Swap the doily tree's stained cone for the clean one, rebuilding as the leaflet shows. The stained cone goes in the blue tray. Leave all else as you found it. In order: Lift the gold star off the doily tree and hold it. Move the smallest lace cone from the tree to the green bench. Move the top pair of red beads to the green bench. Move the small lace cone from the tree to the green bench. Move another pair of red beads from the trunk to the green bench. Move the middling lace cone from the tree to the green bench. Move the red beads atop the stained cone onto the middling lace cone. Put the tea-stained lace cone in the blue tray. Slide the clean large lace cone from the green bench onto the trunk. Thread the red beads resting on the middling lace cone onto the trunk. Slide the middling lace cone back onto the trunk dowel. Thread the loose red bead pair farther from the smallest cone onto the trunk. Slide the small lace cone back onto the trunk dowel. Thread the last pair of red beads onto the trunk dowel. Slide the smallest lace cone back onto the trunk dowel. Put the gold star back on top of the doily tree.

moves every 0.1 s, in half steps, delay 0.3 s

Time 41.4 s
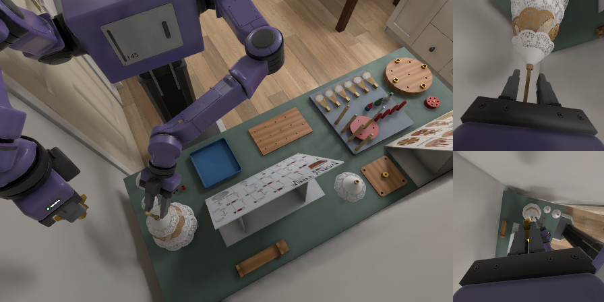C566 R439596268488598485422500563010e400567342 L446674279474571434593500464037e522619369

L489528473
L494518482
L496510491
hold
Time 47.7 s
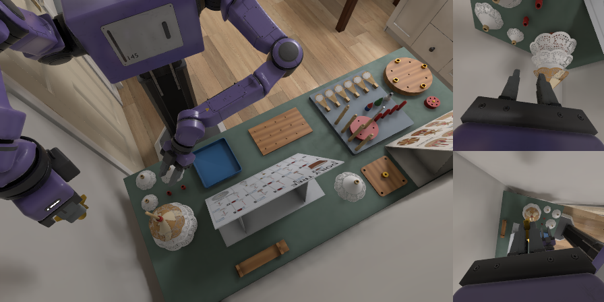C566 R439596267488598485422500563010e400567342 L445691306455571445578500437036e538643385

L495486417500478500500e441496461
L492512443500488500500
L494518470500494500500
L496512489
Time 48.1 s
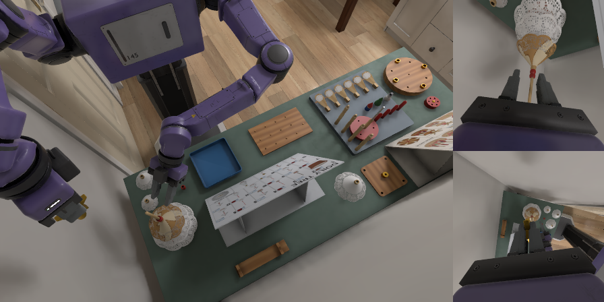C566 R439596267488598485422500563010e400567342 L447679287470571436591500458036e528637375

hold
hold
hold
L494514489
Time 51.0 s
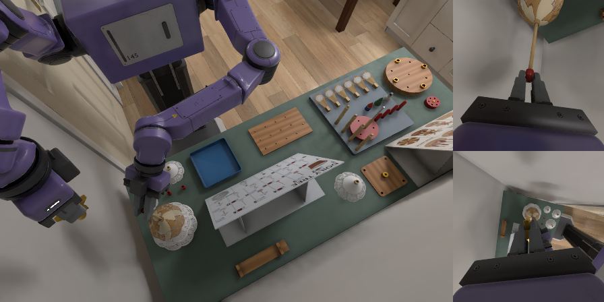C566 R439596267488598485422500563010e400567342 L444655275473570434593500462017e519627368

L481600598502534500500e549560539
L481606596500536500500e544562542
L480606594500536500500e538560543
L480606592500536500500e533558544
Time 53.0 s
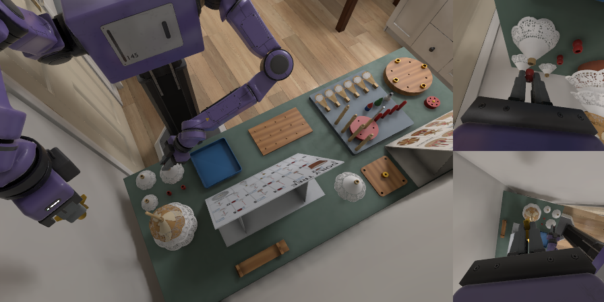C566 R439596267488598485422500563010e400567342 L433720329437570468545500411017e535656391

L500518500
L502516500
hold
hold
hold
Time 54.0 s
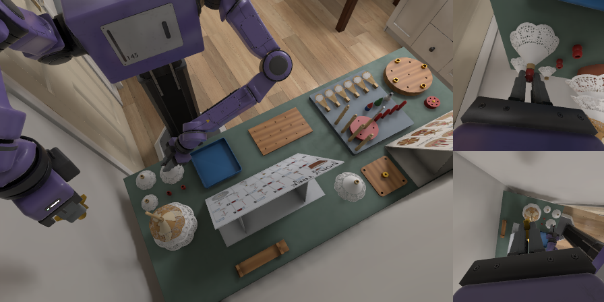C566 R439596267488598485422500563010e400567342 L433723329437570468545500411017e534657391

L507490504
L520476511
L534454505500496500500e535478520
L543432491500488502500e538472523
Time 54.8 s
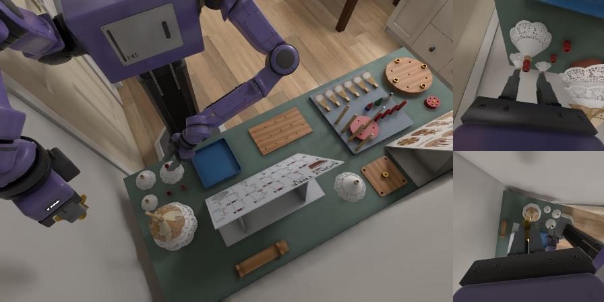C566 R439596267488598485422500563010e400567342 L439714329438571465549500413037e539654393

L519416402500456500500e477482462
L518420399500454500500e470480457
L516424397500454500500e462478451
L513428390500454500500e453476445
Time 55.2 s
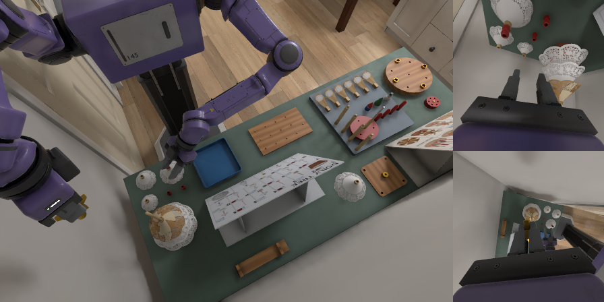C566 R439596267488598485422500563010e400567342 L444699314448571452568500427037e540650391

L510438390498458500500e445476443
L505454393498462500500e440478446
L499480410498472500500e440488454
L494504431500482500500e448498468
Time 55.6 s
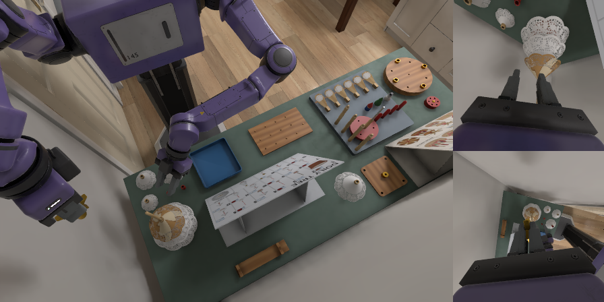C566 R439596268487598485422500563010e400567342 L447685296463571440586501448037e534646383

L490518459
L494514480
hold
hold
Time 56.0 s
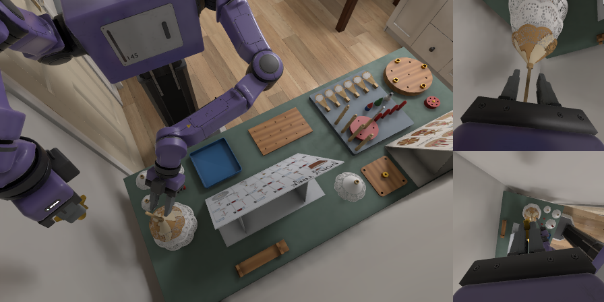C566 R439596267488598485422500563010e400567342 L446682280474571435593500463037e523643374

L500502502
hold
hold
L494512489
L491524477
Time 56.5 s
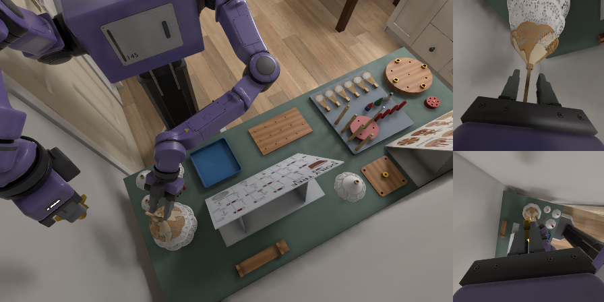C566 R439596267488598485422500563010e400566342 L446683279474571434593500463037e521643373

L488530471
L491526476
L495516485
hold
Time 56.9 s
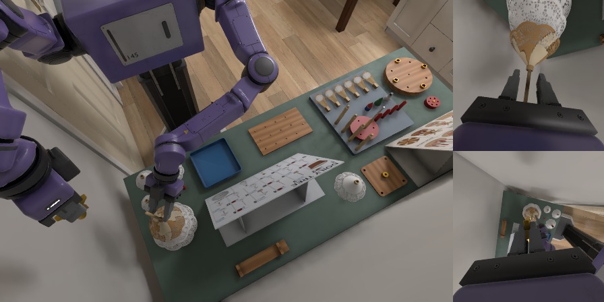C566 R439596268488598485422500563010e400566342 L445685277474571434593500463037e519644372

L500500500
hold
L500498500500500500464
hold
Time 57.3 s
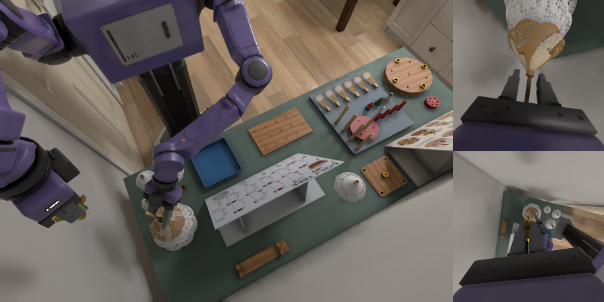C566 R439596267488598485422500563010e400566342 L444689274474571434593500463037e516645371

hold
hold
hold
hold
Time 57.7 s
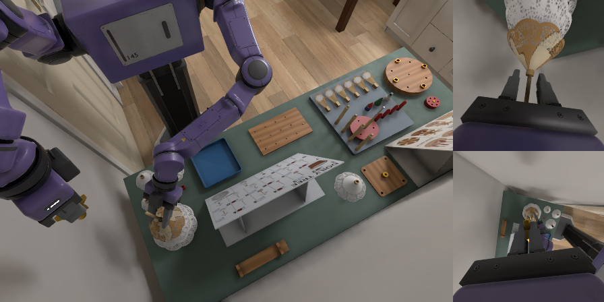C566 R439596267488598485422500563010e400566342 L444689274474571434593500463037e516644371

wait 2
L500478502
L500452502e505484495
L500416500e508468491
L500396502e506460489
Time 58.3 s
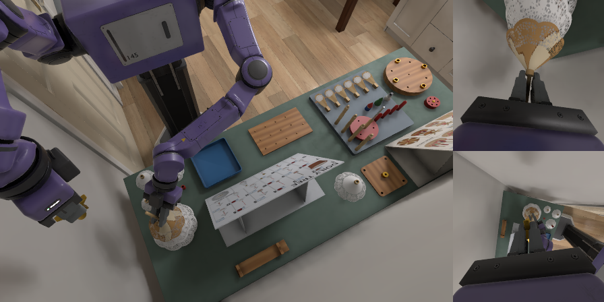C566 R439596267488598485422500563010e400566342 L444689274474571434593500463016e516644371

L500376500e507446487
L500370502e503442486
L498366500e497436485
L498364502e495432487
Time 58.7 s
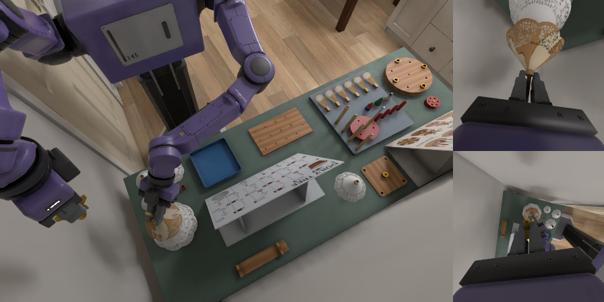C566 R439596267488598485422500563010e400567342 L444677274474571434593500463016e517640370

L499364504500502498500e494436490
L506372511500506500500e503442497
L524400542500516500500e536464514
L543434577500526500500e574490536
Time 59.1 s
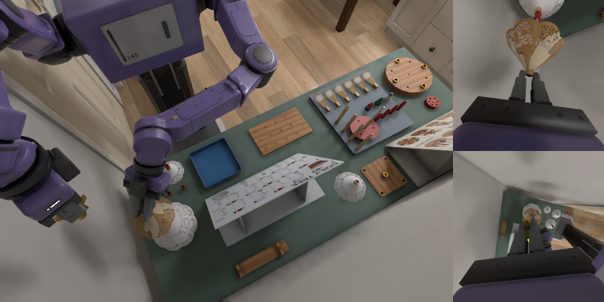C566 R439596267488598485422500563010e400567342 L444653274474571434593500463016e517629368

L559472605500536500500e604514559
L565500616500542500500e605536572
L564524618502546500500e599546581
L561542616502548498500e589556589
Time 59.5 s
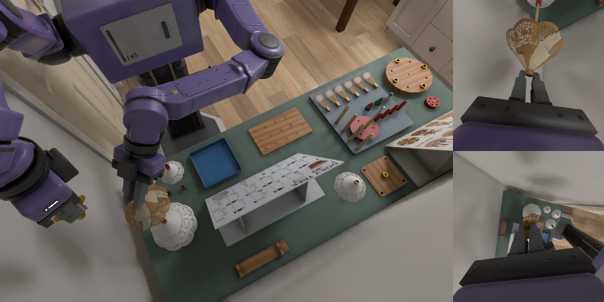C566 R438596267488598485422500563010e400567342 L447634280469571436590500456016e523622370

L556560610502548498500e575558590
L553572606502548498500e564562594
L550584599502546500500e553560595
L548594592502544500500e543556595
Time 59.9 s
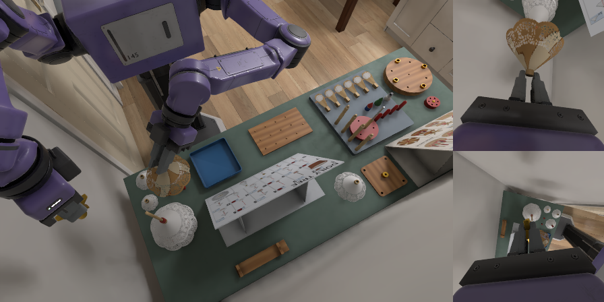C566 R439596268487598485422500563010e400567342 L458636301453570446575500434016e540629383

L543606583502540500500e532554591
L537614576502536500500e521550584
L531622564e515546581
L527626553502512500500e510542578
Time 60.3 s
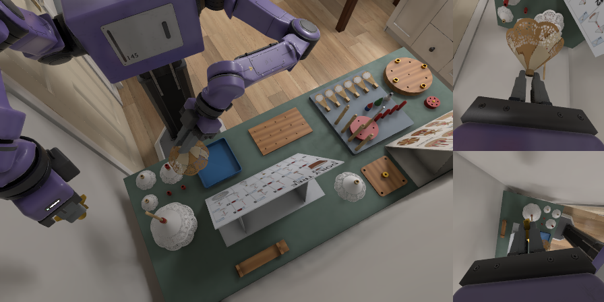C566 R439596267488598485422500563010e400567342 L467649318441570461554499416016e551639400

L523630544e503540570
L519630537e497536561
L514634528e491538549
L512632521e488538538
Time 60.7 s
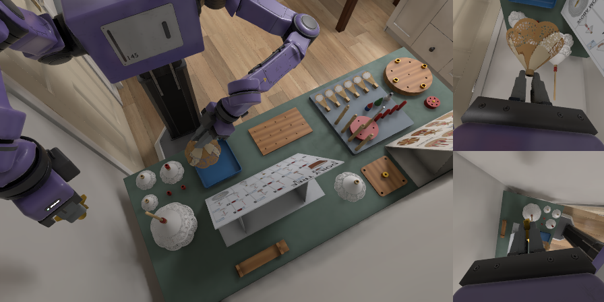C566 R439596267488598485422500563010e400567342 L473670330435570471540500408016e554647415

L507626514e484538527
L504614509e482536517
L503592505e484530509
L502570502e485524505
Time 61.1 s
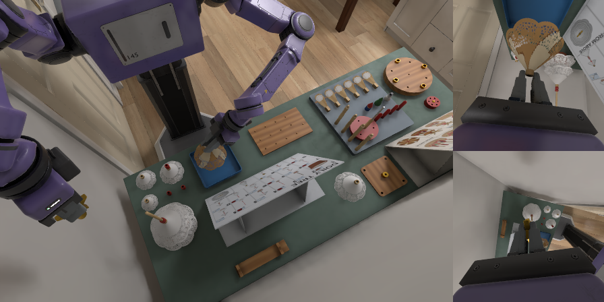C566 R439596268488598485422500563010e400567342 L476690335435570472539500408016e553654424

L502540500
hold
hold
hold
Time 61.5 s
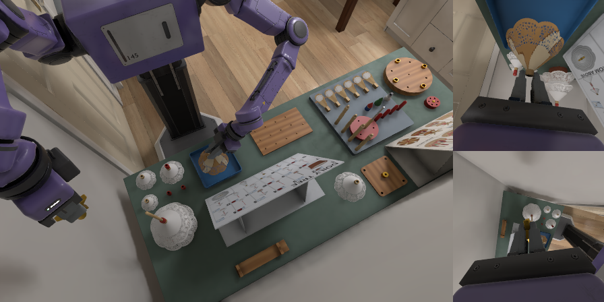C566 R439596267488598485422500563010e400567342 L477711337435570472540500408016e550660426

hold
hold
L491510502
L485522505
L484538507
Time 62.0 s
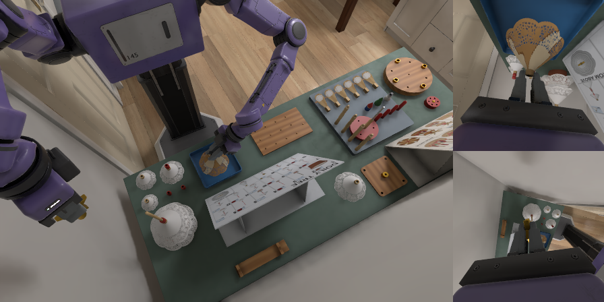C566 R439596267488598485422500563010e400566342 L477713337435571472540500408016e549661427

L493544505
L500542502
L500530500
L500516500e493512503
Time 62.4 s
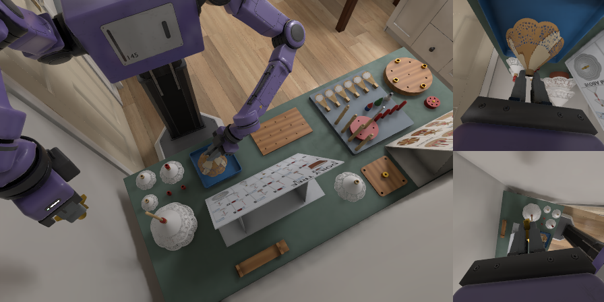C566 R439596267488598485422500563010e400566342 L475717337435571472540500408016e548662426

hold
hold
hold
L500502500500500500521
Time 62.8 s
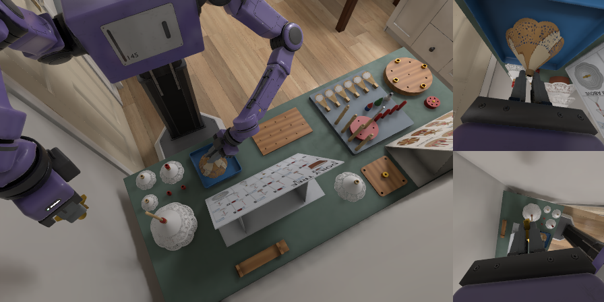C566 R439596267488598485422500563010e400566342 L475722337435571472540500408016e547664426

hold
hold
hold
L502496500
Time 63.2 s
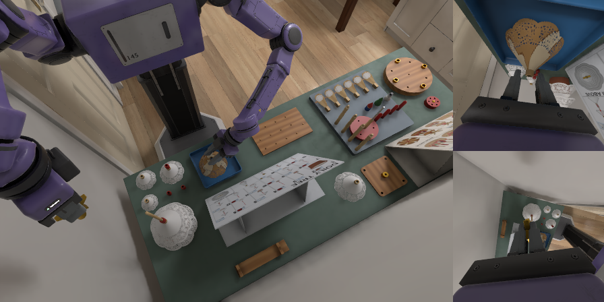C566 R439596267488598485422500563010e400567342 L475722337435571472540500408033e546665426

L513484505
L530468513498498500500
L553450520500492500500
L571440523500484500500
L591438524500474500500e539434566
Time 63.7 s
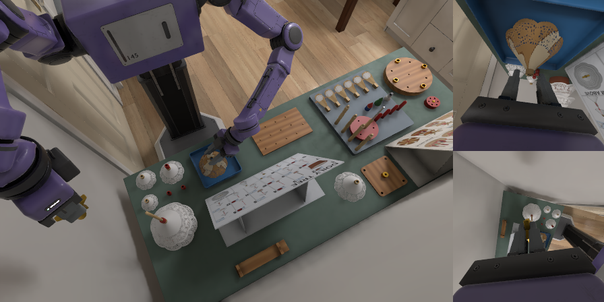C566 R439596267488598485422500563010e400567342 L476721338435571472540500408037e547664427

L604440520500468500500e535426573
L615446519500464500500e532414570
L620450514500462500500e527406563
L625458511500460500500
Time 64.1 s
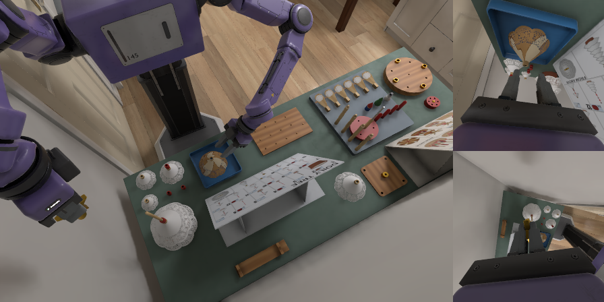C566 R439596267488598485422500563010e400567342 L489711342439571465550500413037e553655435

L627460509500458502500
L628466505500456500500
L626470503500456500500
L625474500500456500500
